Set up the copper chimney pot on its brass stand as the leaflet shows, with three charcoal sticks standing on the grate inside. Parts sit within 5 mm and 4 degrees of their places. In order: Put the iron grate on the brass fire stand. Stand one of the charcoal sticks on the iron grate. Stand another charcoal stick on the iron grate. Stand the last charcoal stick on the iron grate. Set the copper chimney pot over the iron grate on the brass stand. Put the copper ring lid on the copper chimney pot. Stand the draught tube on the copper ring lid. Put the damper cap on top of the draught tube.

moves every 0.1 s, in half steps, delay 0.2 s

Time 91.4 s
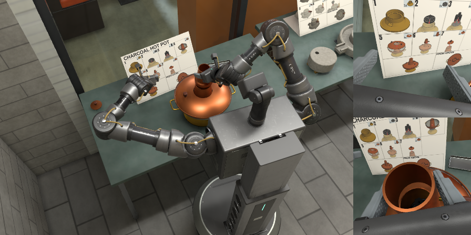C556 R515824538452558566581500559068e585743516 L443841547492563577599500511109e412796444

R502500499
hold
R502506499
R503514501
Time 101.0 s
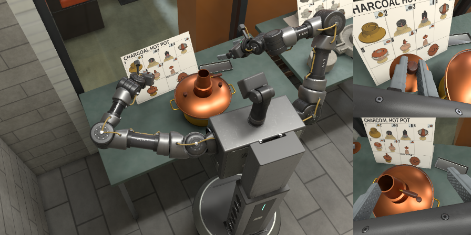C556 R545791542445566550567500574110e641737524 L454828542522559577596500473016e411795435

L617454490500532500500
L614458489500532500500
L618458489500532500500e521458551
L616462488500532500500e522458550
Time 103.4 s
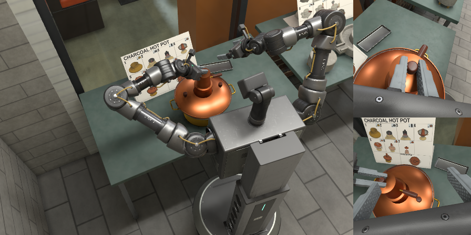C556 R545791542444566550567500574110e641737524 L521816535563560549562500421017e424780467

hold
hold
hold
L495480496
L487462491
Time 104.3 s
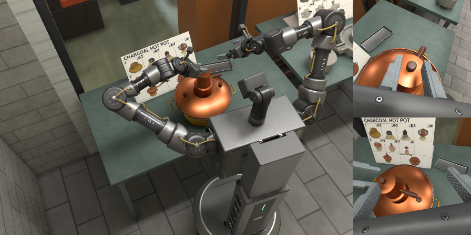C556 R545791542444566550567500574110e641737524 L517810533562560550563500422032e423777463

L392508495497476502540e469520429
L390518494497474502540
L389524493498472504540
L390528492496470505540
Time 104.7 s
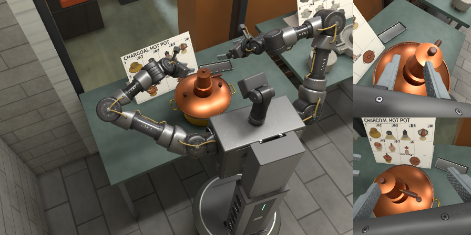C556 R545791542444566550567500574110e641737524 L499808532554562557573499432046e419778451

L390530492495468503540
L391532489497466502527
L393534485497466502500
L397536480497466502500e490530443
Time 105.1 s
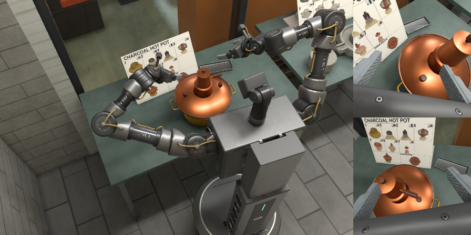C556 R545791542444566550567500574110e641737524 L477814530540564565586499449104e414785438

L418530483497472502500
L442522487499480503500
L470512493499490503500
hold
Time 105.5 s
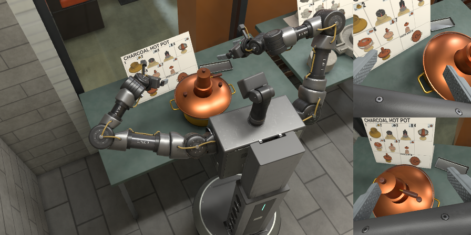C556 R545791542444566550567500574110e641737524 L457820527524566571595499469109e411793426

L500500500500498500500
hold
hold
hold
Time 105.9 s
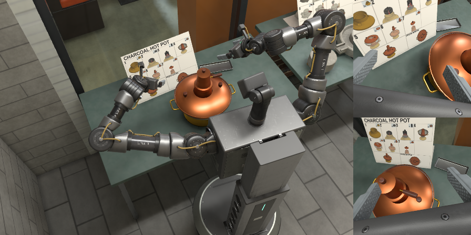C556 R545791542445566550567500574110e641737524 L456821526522566572596500471109e411793426

hold
hold
hold
hold
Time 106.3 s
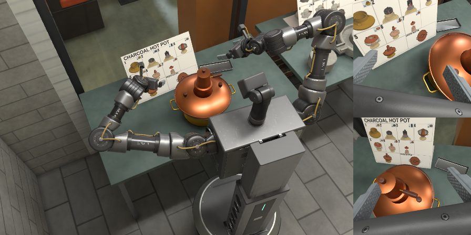C556 R545791542445566550567500574110e641737524 L456821526522566572596500471109e411793426

hold
hold
hold
hold
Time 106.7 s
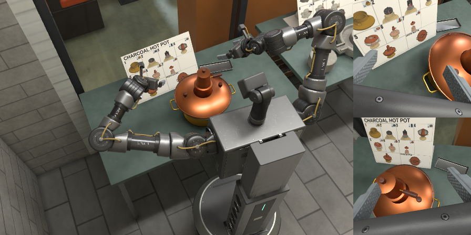C556 R545791542445566550567500574110e641737524 L456821526522566572596500471109e411793426

done
